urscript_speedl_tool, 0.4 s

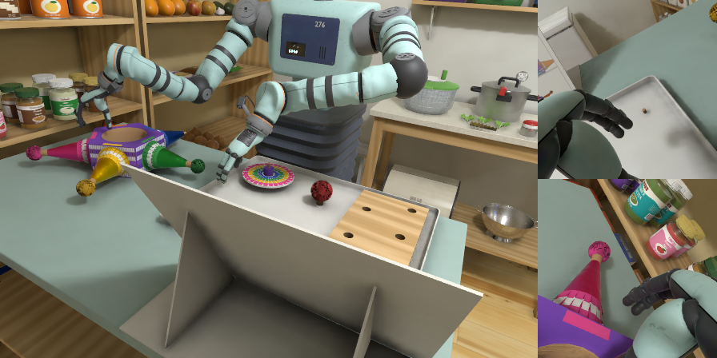R -461 353 968, 0 100 0, -100 0 7, 64, tips 12 1 105, 18 78 106, 3 78 106. L -71 384 785, -28 94 19, 41 -6 91, 59, tips 12 -3 104, 18 -76 106, 3 -75 106. Base. Camera 470, 3 45 89, 100 -6 0

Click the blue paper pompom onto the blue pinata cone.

speedl(in_tool([0.056, -0.014, 0.000, 0.00, 0.01, -0.70]), a=5) # right
rq_move(47) # right
set_thumb([0.000, 0.000, 0.000]) # right
set_index([0.000, 0.000, 0.000]) # right
set_middle([0.000, 0.000, 0.000]) # right
speedl(in_tool([-0.112, -0.076, -0.059, 0.08, -0.66, 0.17]), a=5) # left
rq_move(67) # left
set_thumb([0.002, -0.001, 0.000]) # left
set_index([0.000, 0.000, 0.000]) # left
set_middle([0.000, 0.000, 0.000]) # left
set_base([0.000, 0.000, 0.000])
